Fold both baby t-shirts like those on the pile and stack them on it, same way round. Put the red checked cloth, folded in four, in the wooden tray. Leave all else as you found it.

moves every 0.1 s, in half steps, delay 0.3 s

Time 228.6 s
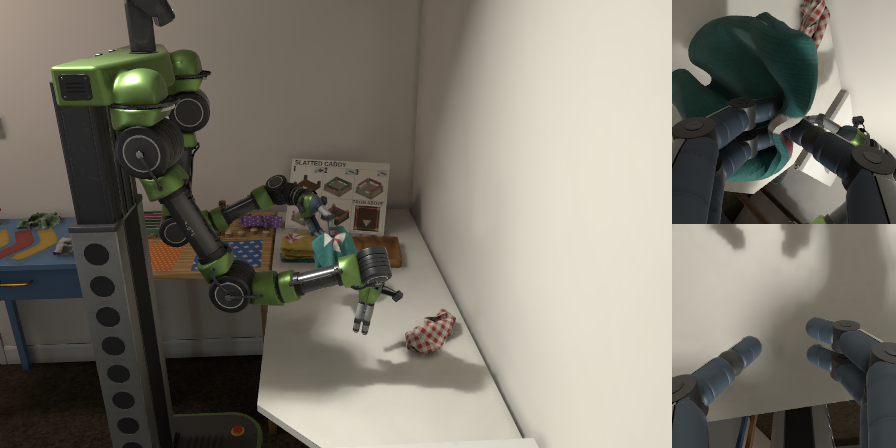C523 R516706566484598509480506402033t500474646i512525647m488525647e437667546 L494674637557568453553426458000t500506641i512491644m488493644e372674653

hold
hold
L498494512500496498500
L495492525500492498500
L494488541500488498500
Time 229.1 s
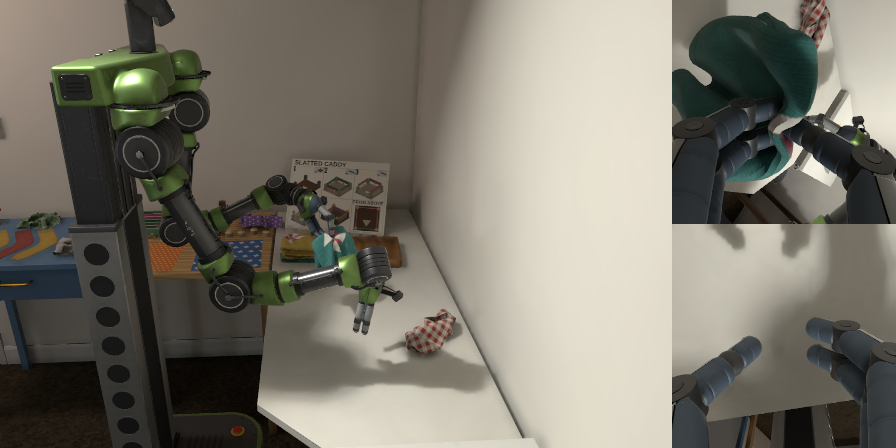C523 R516706566484598509480506402033t500474646i512525647m488525647e437667546 L494674637557568453553426458000t500506641i512491644m488493644e372674653

L491486550500486500500
L490484560500482500500
L491484566500480500500
L490484572500478500500
L491482578502478500500
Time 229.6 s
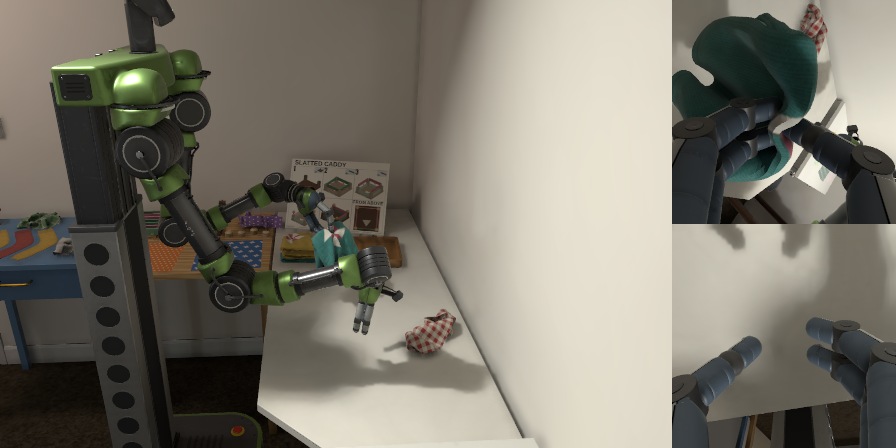C523 R516706566484598509480506402033t500474646i512525647m488525647e437667546 L493672644560567457555426461000t500506641i512491644m488493644e371674652

L490482584502476498500
L488484589502474498500
L487486593500474498500
L487486595500472500500
L487488597500472500500
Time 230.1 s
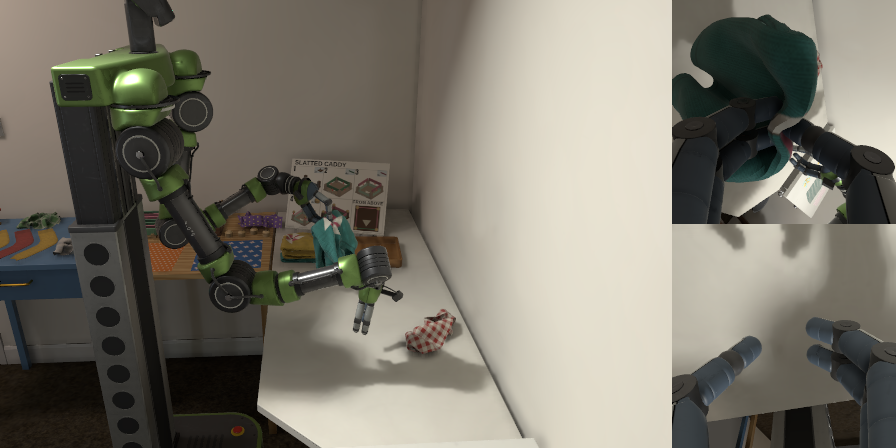C523 R516706566484598509480506402033t500474646i512525647m488525647e437667546 L492669659566567466560426470000t500506641i512491644m488493644e371673648

L488490599500472500500
L488492601500474500500
L488492601500476500500
L488494599502476500500
L488494599502476500500
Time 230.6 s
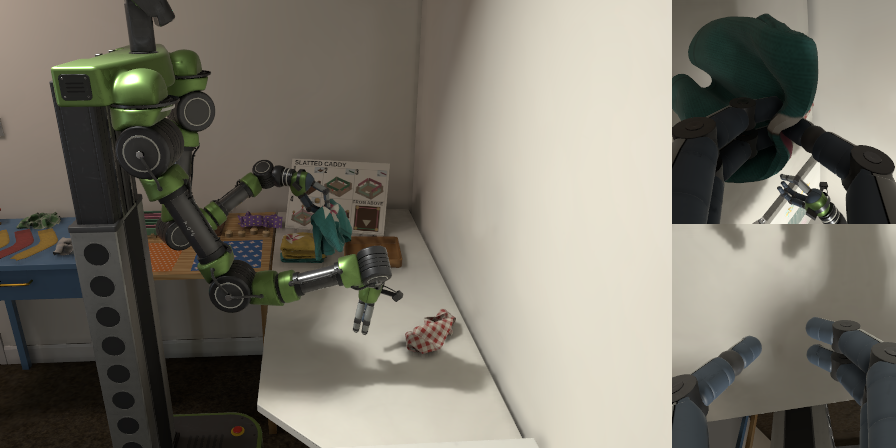C523 R516706566484598509480506402033t500474646i512525647m488525647e437667546 L490667679572567479564425482000t500506641i512491644m488492644e374674645

L487496597502476500500
L487496595500478500500
L489496591500478500500
L490498586500480500500
L489498582500482500500
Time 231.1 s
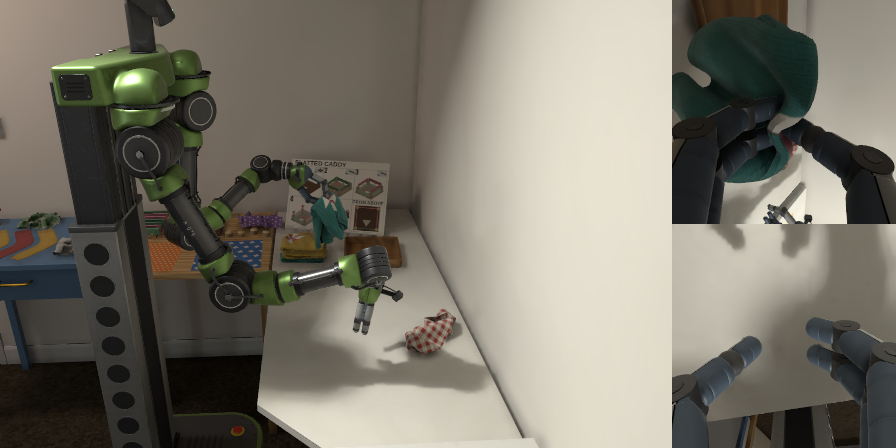C523 R516706566484598509480506402033t500474646i512525647m488525647e437667546 L488666699574566491566425492000t500505641i512491645m488492644e381675646

L491500576500484500500
L492502570500488500500
L493504562502490500500
L491504554502492500500
L492504546
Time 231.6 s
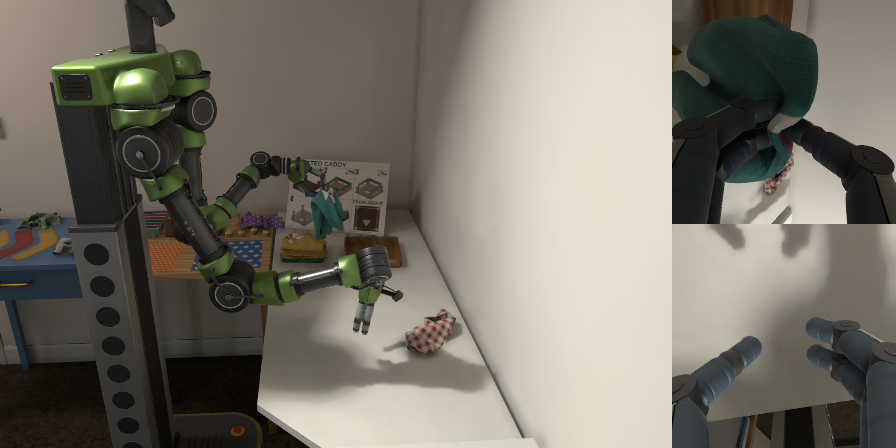C523 R516706566484598509480506402033t500474646i512525647m488525647e437667546 L486666717575566500566425501000t500505641i512491645m488492644e386676651

L494502531500496500500
hold
L497498505500498500500
L498498500
hold
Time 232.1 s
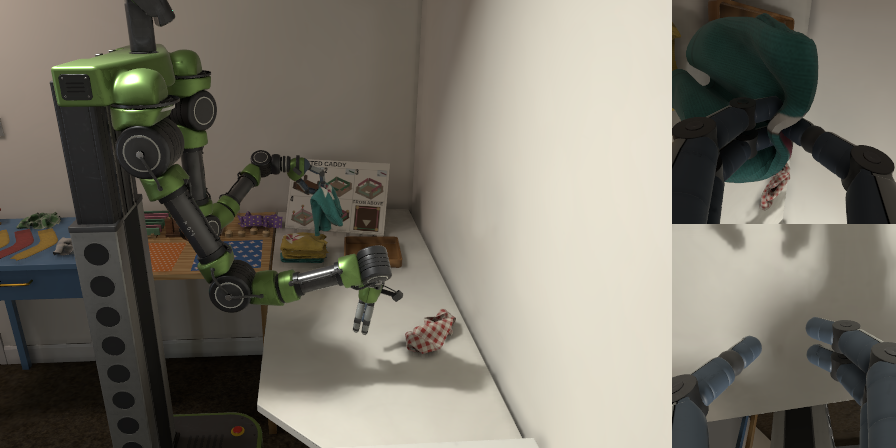C523 R516706566484598509480506402033t500474646i512525647m488525647e437667546 L485667726575566504566425503000t500505641i512491645m488492644e390676656

hold
hold
hold
L497498496
hold
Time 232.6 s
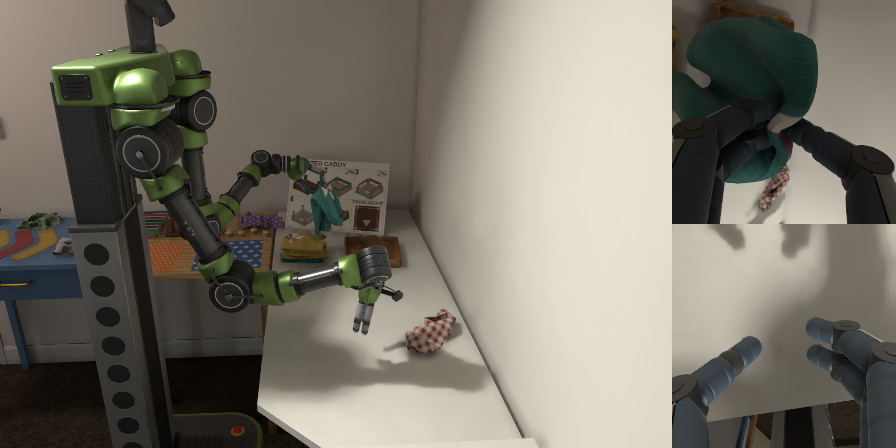C523 R516706566484598509480506402033t500474646i512525647m488525647e437667546 L485667727575566504566425504000t500505641i512491645m488492644e390676656

hold
hold
hold
hold
hold
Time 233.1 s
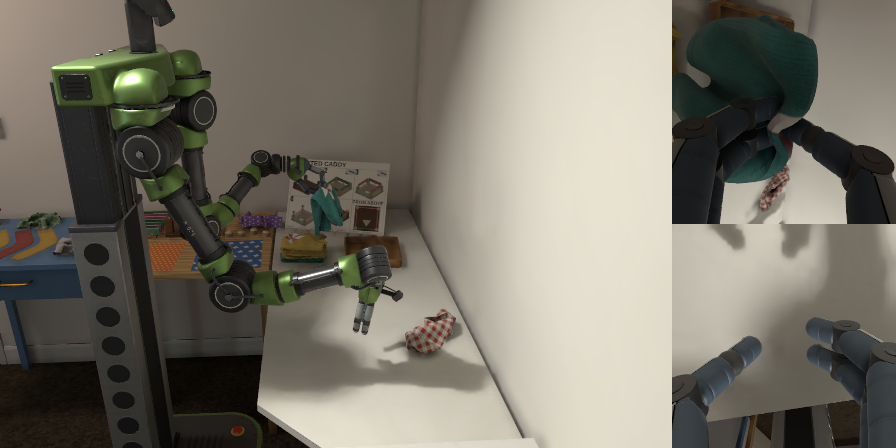C523 R516706566484598509480506402033t500474646i512525647m488525647e437667546 L485667726575566504566425504000t500505641i512491645m488492644e390676656

hold
hold
hold
hold
hold
L498500500
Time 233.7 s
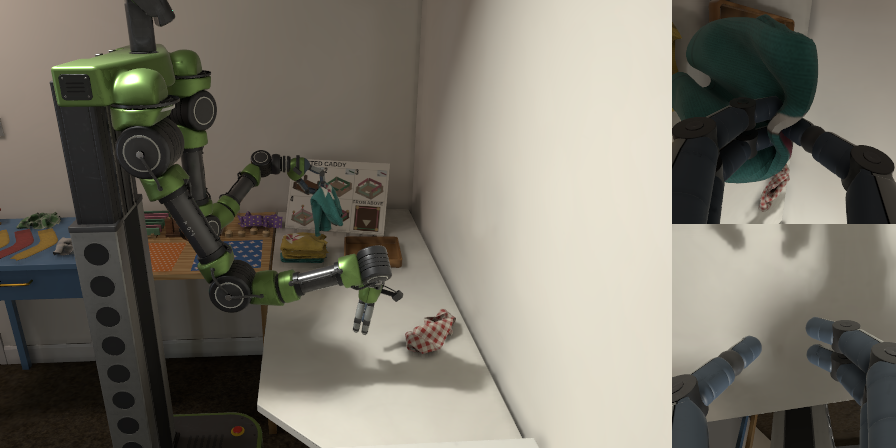C523 R516706566484598509480506402033t500474646i512525647m488525647e437667546 L485667726575566504566425504000t500505641i512491645m488492644e390676656

L502506502
L508514503500500502500
L513522504
L513528506499500504500
L509532507499500504500
L505536505499500506500
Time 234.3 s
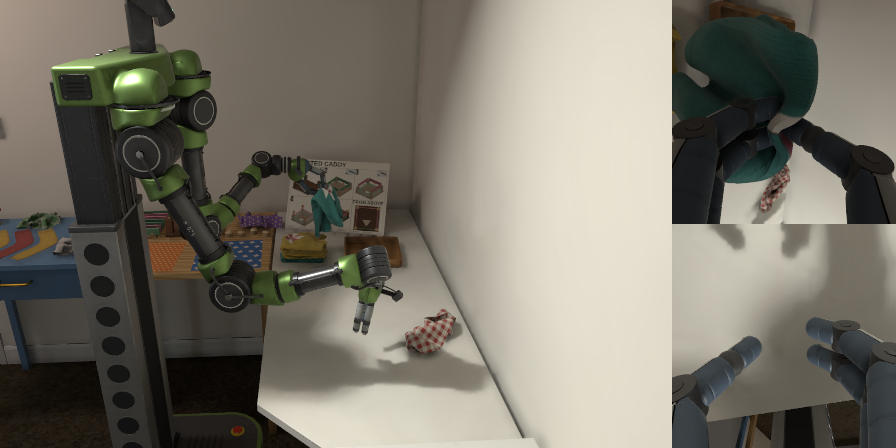C523 R516706566484598509480506402033t500474646i512525647m488525647e437667546 L486668727574567504567426504000t500505641i512491645m488492644e390676656

L494540503499500508500
L482542501500500512500
L471542498500500514500
L463538497500500516500
L457534496499500518500
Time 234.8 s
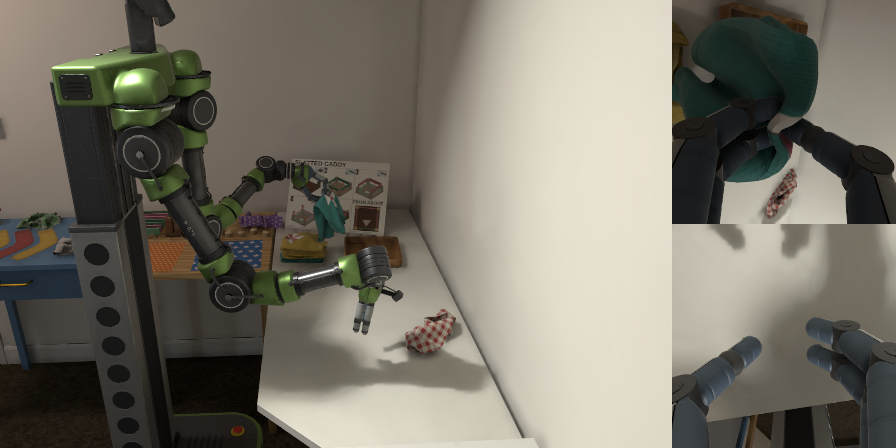C523 R516706566484598509480506402033t500474646i512525647m488525647e437667546 L488676728571570504570429504000t500505641i512491645m488492644e390676657

L453530497499500518500
L453528497499500518500
L453528497499500518500
L457526496500500516500
L459526498500500514500
